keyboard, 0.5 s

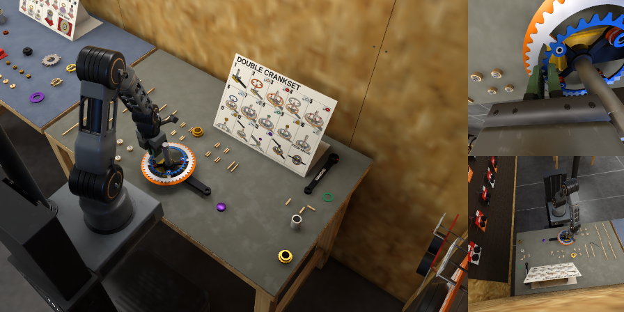R -284 1207 1002, 2 100 -1, 80 -3 -60, 11. Base. Camera 1273, 0 78 63, 100 0 0

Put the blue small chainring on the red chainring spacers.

> f1 z10
